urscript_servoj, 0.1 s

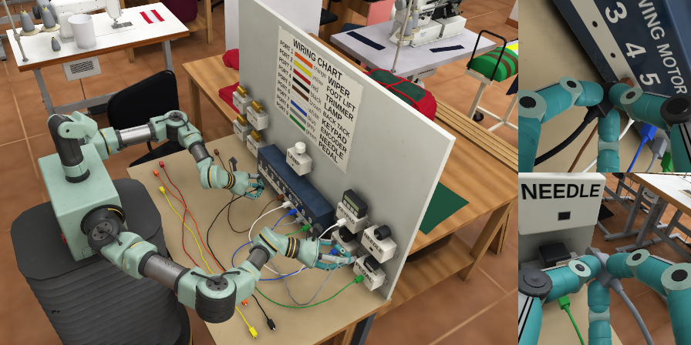R joints 109 67 -123 106 33 -82 -126, 628 -546 222, 80 -56 -22, -60 -74 -29, 10, tips 0 -13 148, 13 3 144, -13 2 144. L joints 89 4 -99 97 69 -107 -47, 612 -69 121, 80 1 -60, 60 -1 80, 10, tips 0 13 147, 13 -3 143, -13 -3 143. Torso joints 293. Base. Camera -11 -1082 1287, 39 63 -68, 86 -51 2
servoj([1.8977, 1.1689, -2.1413, 1.8463, 0.5845, -1.4286, -2.1995]) # right
rq_move(237) # right
set_thumb([0.000, -0.013, 0.148]) # right
set_index([0.013, 0.003, 0.144]) # right
set_middle([-0.013, 0.002, 0.144]) # right
servoj([1.5519, 0.0627, -1.7195, 1.6968, 1.1970, -1.8705, -0.8252]) # left
rq_move(237) # left
set_thumb([0.000, 0.013, 0.147]) # left
set_index([0.013, -0.003, 0.143]) # left
set_middle([-0.013, -0.003, 0.143]) # left
set_torso([0.293])
set_base([0.000, 0.000, 0.0000])

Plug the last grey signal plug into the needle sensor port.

servoj([1.8979, 1.1705, -2.1416, 1.8450, 0.5830, -1.4249, -2.2008]) # right
rq_move(255) # right
set_thumb([0.000, -0.012, 0.148]) # right
set_index([-0.009, -0.003, 0.131]) # right
set_middle([0.009, -0.002, 0.131]) # right
servoj([1.5521, 0.0607, -1.7195, 1.6947, 1.1974, -1.8706, -0.8257]) # left
rq_move(255) # left
set_thumb([0.000, 0.011, 0.146]) # left
set_index([-0.011, 0.001, 0.129]) # left
set_middle([0.011, 0.000, 0.128]) # left
set_base([0.000, 0.001, 0.0006])
